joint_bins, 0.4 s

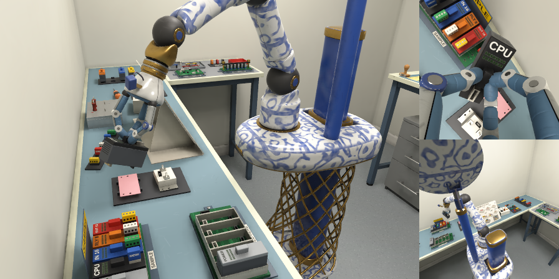R joints -23 24 5 88 -4 36 92, 611 278 251, 47 24 -85, 46 -89 1, 5, tips 0 -17 145, 6 5 142, -5 5 142. Torso joints 582. Base. Camera 633 968 578, -27 -85 -45, -95 30 0

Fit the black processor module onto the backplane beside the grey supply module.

128 128 128 128 128 128 128 30 128 128 128 128 128 128 128 128 128 128 128 134 128
